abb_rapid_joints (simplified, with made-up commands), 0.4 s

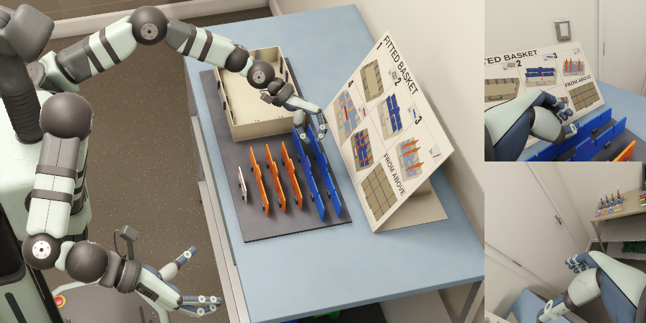R joints 164 -7 -106 137 -81 -7 62, 316 -454 365, 92 30 -26, 20 -92 -34, 81, tips 13 -10 103, 18 89 104, 3 90 105, -11 90 102. L joints 118 5 20 66 -21 -10 13, 680 -12 141, -1 -66 -75, -98 15 -12, 13, tips 13 -27 103, 18 -52 105, 3 -54 105, -10 -55 102. Torso joints 699. Base. Camera 226 -1112 1432, 16 63 -76, 96 -27 -2
T_ROB_R: MoveAbsJ [164.1,-7.4,-106.1,137.2,-80.7,-6.8,62.1], v10, fine, tool0;
T_ROB_R: g_MoveTo 80.6;
T_ROB_R: Set_thumb [12.5,-10.3,103.3];
T_ROB_R: Set_index [17.8,89.0,104.3];
T_ROB_R: Set_middle [3.3,89.6,105.3];
T_ROB_R: Set_ring [-10.6,89.9,102.2];
T_ROB_L: MoveAbsJ [117.6,4.7,19.9,65.6,-21.1,-10.0,12.9], v10, fine, tool0;
T_ROB_L: g_MoveTo 13.3;
T_ROB_L: Set_thumb [13.0,-27.3,103.0];
T_ROB_L: Set_index [17.6,-51.9,104.8];
T_ROB_L: Set_middle [3.5,-54.5,104.6];
T_ROB_L: Set_ring [-10.4,-55.3,102.2];
Set_torso [699.4];
Set_base [0.0,0.0,0.0];

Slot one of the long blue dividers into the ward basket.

T_ROB_R: MoveAbsJ [164.2,-7.4,-106.2,137.2,-80.7,-6.9,62.0], v10, fine, tool0;
T_ROB_L: MoveAbsJ [112.2,2.4,20.2,59.5,-20.2,-10.4,12.9], v80, fine, tool0;
T_ROB_L: g_MoveTo 19.0;
T_ROB_L: Set_thumb [12.3,-23.3,104.6];
T_ROB_L: Set_index [17.6,-54.6,105.0];
T_ROB_L: Set_middle [3.5,-55.4,105.1];
T_ROB_L: Set_ring [-10.5,-55.2,102.2];
Set_base [0.0,0.2,0.0];
